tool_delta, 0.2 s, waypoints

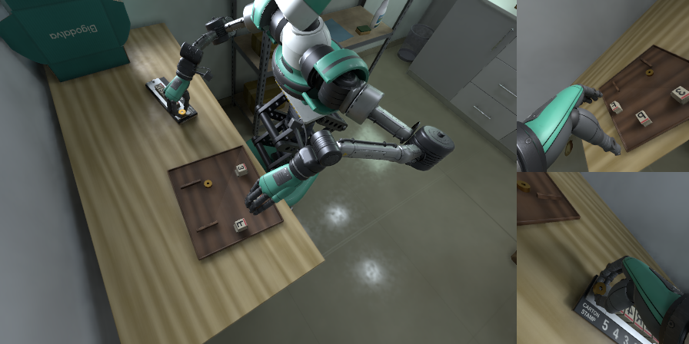R -238 741 688, 1 100 -1, -65 0 -76, 20, tips 13 29 124, 23 64 125, 6 63 124, -9 40 59, -21 40 53. L 83 610 280, 0 100 0, 92 0 40, 96, tips 15 12 123, 21 -106 124, 4 -106 125, -13 -107 122, -28 -104 102. Base. Camera 786, 8 86 50, 100 -9 0

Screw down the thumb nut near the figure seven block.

R503500501499500544505t500497500i500503500m500503500r500500502l500500501 L499500501500500499500 B500500500
